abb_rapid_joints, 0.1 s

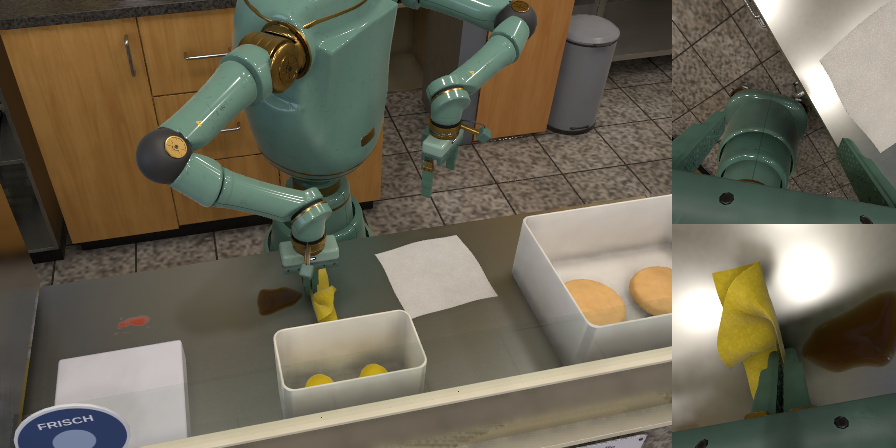R joints 9 90 -48 132 74 -68 116, 247 -384 16, 0 -1 -100, -71 -71 1, 2. L joints 90 9 -101 108 109 -97 130, 351 -24 113, 0 -1 -100, 1 -100 1, 110. Torso joints 336. Camera 849 -1203 1082, -41 63 -66, 84 54 -1
T_ROB_R: MoveAbsJ [9.2,89.6,-48.3,131.6,73.7,-68.3,115.9], vmax, fine, tool0;
T_ROB_R: g_MoveTo 2.5;
T_ROB_L: MoveAbsJ [89.9,8.9,-100.8,107.7,108.8,-96.5,129.9], vmax, fine, tool0;
T_ROB_L: g_MoveTo 110.0;
Set_torso [336.1];

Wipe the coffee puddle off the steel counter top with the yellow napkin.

T_ROB_R: MoveAbsJ [9.3,89.5,-48.2,131.6,73.8,-68.4,116.0], vmax, fine, tool0;
